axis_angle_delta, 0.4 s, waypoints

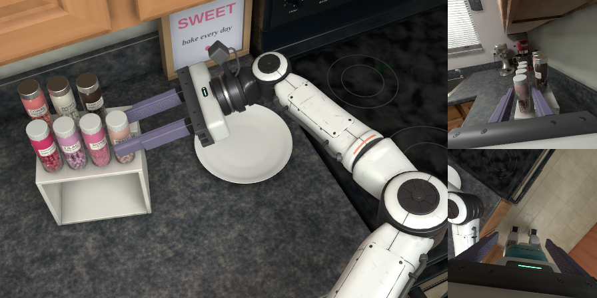R 300 55 361, 0 0 -100, 0 -100 0, 128. L 264 675 220, -76 60 -27, 62 79 0, 45. Camera -55 238 942, 45 33 -83, 60 -80 1

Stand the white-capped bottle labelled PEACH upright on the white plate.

left position: -0.6 0.5 -0.2; rotation: 0.48 0.04 -0.88 0.1; gripper: 2.8
